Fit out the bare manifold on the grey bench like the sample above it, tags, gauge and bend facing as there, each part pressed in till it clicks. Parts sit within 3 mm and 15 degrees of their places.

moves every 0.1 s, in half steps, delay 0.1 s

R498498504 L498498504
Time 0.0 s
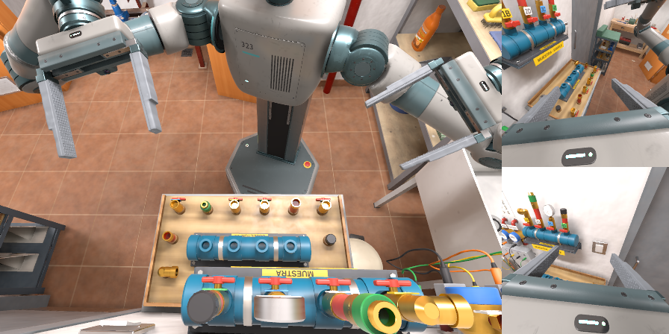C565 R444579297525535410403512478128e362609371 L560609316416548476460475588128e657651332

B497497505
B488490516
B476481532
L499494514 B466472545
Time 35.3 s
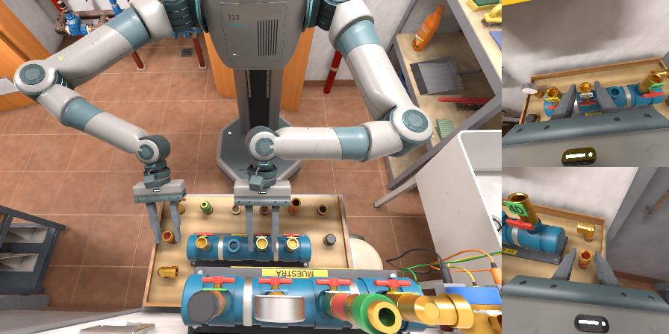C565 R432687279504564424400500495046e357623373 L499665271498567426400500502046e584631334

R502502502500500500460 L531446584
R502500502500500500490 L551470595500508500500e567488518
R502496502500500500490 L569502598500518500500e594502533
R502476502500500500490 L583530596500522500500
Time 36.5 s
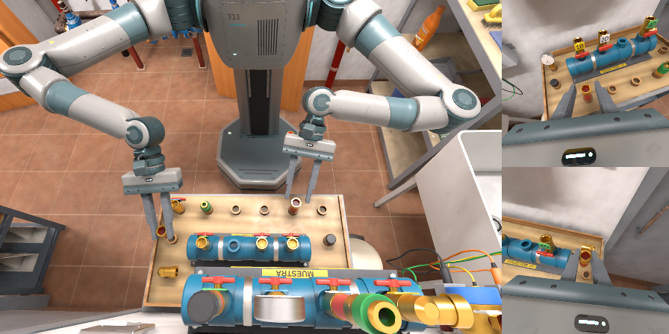C565 R438662278505564424400500493027e359610371 L524672304482566427403500523046e620636352

R603422476500488500500 L502502504
R605436476500486500500
R599448479500486500500e566470452
R579472482e554482461
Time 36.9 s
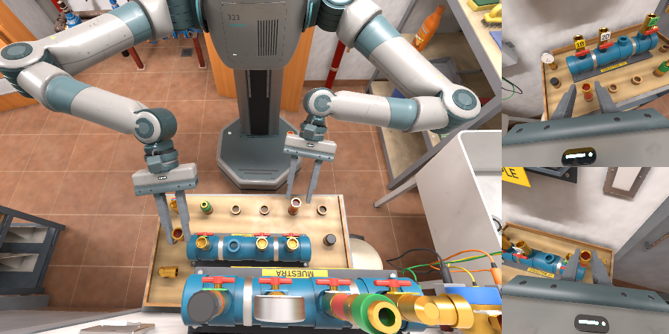C565 R453650273510565424401500487027e369602363 L525673305482566427403500523046e621637353

R557492489e546492467
R534506494
R516508499
R506506502
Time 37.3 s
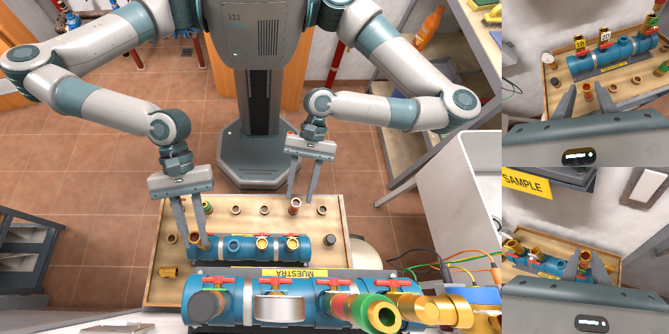C565 R462649271512565425401500484027e377599358 L525673305482566427403500523046e621636353

R500502502
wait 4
L498498502
hold
hold
R498506502 L498498502
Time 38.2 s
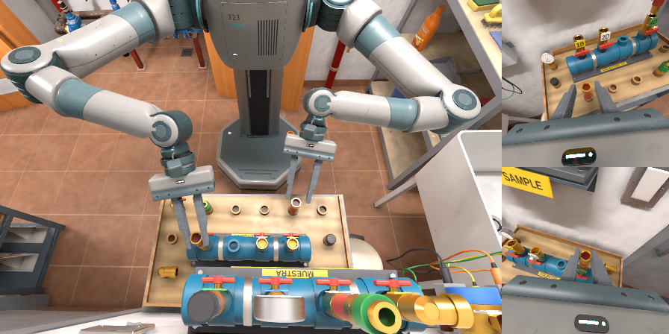C565 R463649271512565425401500484027e377600358 L525673305482566427403500523046e621636353

R496512502
R496520502
R498524502
R498530502
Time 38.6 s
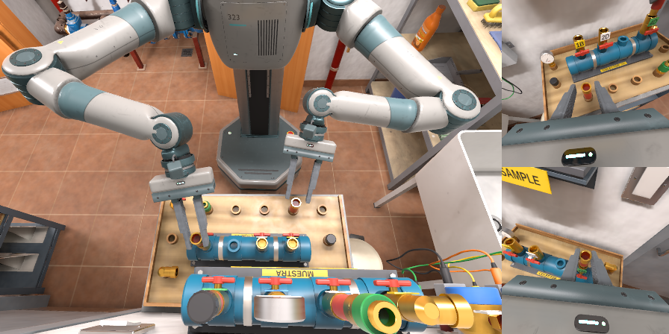C565 R462652271512565425401500484027e377601358 L525673305482566427403500523046e621637352

R500538504502500500500
R498556504504500502500
R498570504506500502500e507534490
R498568504508500502500
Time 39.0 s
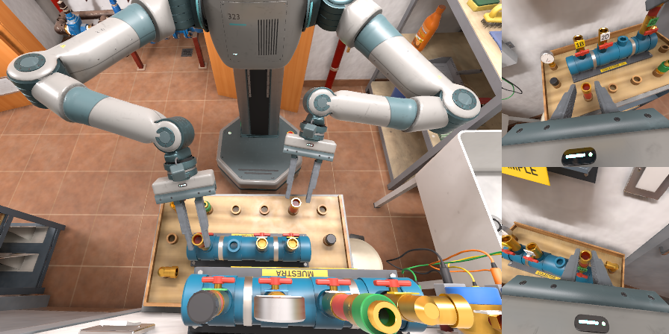C565 R462656271513564424401500484027e377604357 L525673305482566427403500523046e621637352

R498558504
R498534502508500502500
R498510502504500502500
R498502502
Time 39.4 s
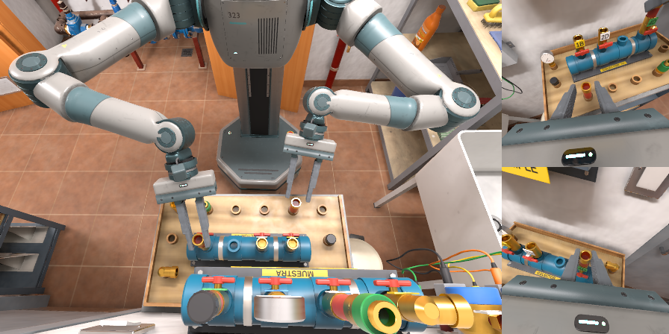C565 R462656271513563424401500484027e377605357 L525673305482566427403500523046e620637353

R498498504502500500500
R498496504
hold
hold
